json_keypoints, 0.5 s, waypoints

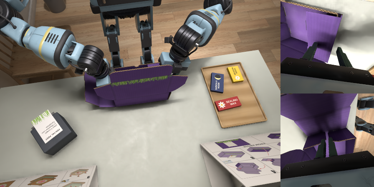R 429 -120 70, -3 18 -98, -100 1 3, 10. L 438 111 82, 15 -29 -95, 6 96 -28, 60. Base. Camera 820 -48 784, -42 5 -91, 16 99 -2
{"right": {"points": [432.7, -141.8, 188.2, 443.6, -119.9, 69.8, 413.9, -119.8, 70.8]}, "left": {"points": [420.1, 146.1, 195.2, 440.4, 149.4, 70.4, 435.7, 73.2, 93.1]}, "base": [0.0, 0.0, 0.000]}

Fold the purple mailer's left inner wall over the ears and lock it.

{"right": {"points": [432.4, -142.1, 181.4, 442.9, -120.8, 62.8, 412.5, -120.6, 64.1]}, "left": {"points": [398.7, 118.4, 161.1, 449.6, 148.1, 49.2, 446.6, 68.8, 55.1]}}
